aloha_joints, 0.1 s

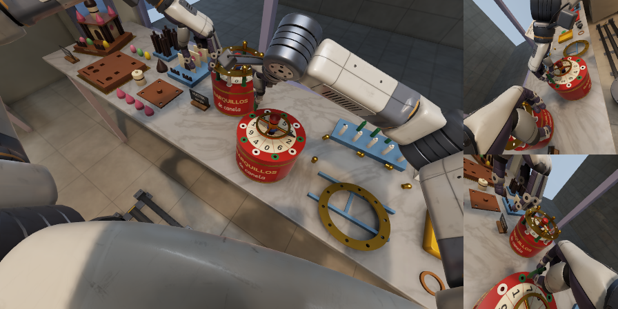R joints 78 15 -69 107 46 -92 61, 534 57 212, 7 2 -100, 94 32 7, 2, tips 15 35 124, 16 59 125, 7 45 63, -10 42 56, -22 42 51. L joints 112 55 -101 92 126 -69 -42, 546 218 275, 0 1 -100, -26 96 1, 33, tips 15 -22 125, 24 -71 126, 6 -71 125, -10 -40 66, -21 -39 60. Torso joints 631. Camera 117 19 549, 53 14 -84, 26 -97 0
[1.954, 0.963, -1.757, 1.603, 2.202, -1.197, -0.726, 0.35, 0.015, -0.022, 0.125, 0.024, -0.071, 0.126, 0.006, -0.071, 0.125, -0.010, -0.040, 0.066, -0.021, -0.039, 0.060, 1.363, 0.265, -1.201, 1.860, 0.796, -1.614, 1.070, 0.02, 0.015, 0.035, 0.124, 0.016, 0.059, 0.125, 0.007, 0.045, 0.063, -0.010, 0.042, 0.056, -0.022, 0.042, 0.051, 0.631]

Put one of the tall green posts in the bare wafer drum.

[1.954, 0.964, -1.757, 1.604, 2.202, -1.196, -0.725, 0.35, 0.015, -0.023, 0.125, 0.024, -0.071, 0.126, 0.006, -0.071, 0.126, -0.010, -0.040, 0.066, -0.021, -0.039, 0.059, 1.344, 0.255, -1.220, 1.864, 0.775, -1.598, 1.070, 0.00, 0.017, 0.046, 0.121, 0.018, 0.048, 0.122, 0.007, 0.045, 0.063, -0.011, 0.042, 0.056, -0.022, 0.042, 0.051, 0.631]
